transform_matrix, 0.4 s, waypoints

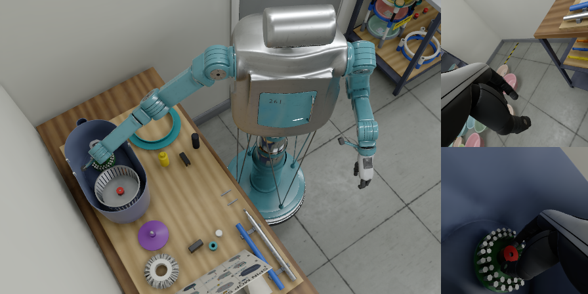R 126 -749 71, 5 2 -100, -90 -43 -5, 15, tips 12 26 124, 15 67 126, 6 44 65. L 320 279 188, 0 0 -100, -99 -13 0, 22, tips 15 -21 124, 15 -72 125, 6 -43 74. Base. Camera 979 -244 1775, -46 0 -89, 3 100 -2
right matrix: 0.432 -0.900 0.050 0.126 -0.902 -0.431 0.020 -0.749 0.003 -0.054 -0.999 0.071; gripper: 0.015; thumb: 0.012 0.026 0.124; index: 0.015 0.067 0.126; middle: 0.006 0.044 0.065
left matrix: 0.134 -0.991 -0.005 0.320 -0.991 -0.134 0.000 0.279 -0.001 0.005 -1.000 0.188; gripper: 0.022; thumb: 0.015 -0.021 0.124; index: 0.015 -0.072 0.125; middle: 0.006 -0.043 0.074
base: 0.000 0.000 0.000

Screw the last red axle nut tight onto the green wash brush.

right matrix: 0.892 -0.451 0.028 0.126 -0.452 -0.891 0.047 -0.750 0.004 -0.054 -0.999 0.072; gripper: 0.019; thumb: 0.012 0.022 0.125; index: 0.016 0.067 0.125; middle: 0.006 0.044 0.066
left matrix: 0.134 -0.991 -0.004 0.319 -0.991 -0.134 0.000 0.280 0.000 0.004 -1.000 0.188; index: 0.015 -0.073 0.125
